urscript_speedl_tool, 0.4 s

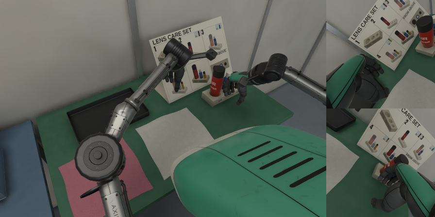R 253 562 604, 0 100 0, -49 0 87, 46, tips 15 16 124, 21 77 125, 4 77 125, -12 77 122, -28 79 109. L 31 495 612, -1 100 1, 11 1 -99, 37, tips 14 -20 125, 21 -73 126, 4 -73 125, -12 -74 122, -28 -75 109. Base. Camera 707, -2 71 70, 100 3 0

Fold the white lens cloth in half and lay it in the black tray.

speedl(in_tool([0.000, 0.000, 0.000, 0.00, 0.00, 0.00]), a=5) # right
rq_move(132) # right
set_thumb([0.000, 0.000, 0.000]) # right
set_index([0.000, 0.000, 0.000]) # right
set_middle([0.000, 0.000, 0.000]) # right
set_ring([0.000, 0.000, 0.000]) # right
set_little([0.000, 0.000, 0.000]) # right
speedl(in_tool([0.000, 0.000, 0.000, 0.00, 0.00, 0.00]), a=5) # left
rq_move(122) # left
set_thumb([0.000, 0.052, 0.003]) # left
set_index([-0.010, -0.054, 0.003]) # left
set_middle([0.005, 0.067, -0.068]) # left
set_ring([0.002, 0.064, -0.045]) # left
set_little([0.010, 0.045, -0.015]) # left
set_base([0.000, 0.000, 0.000])
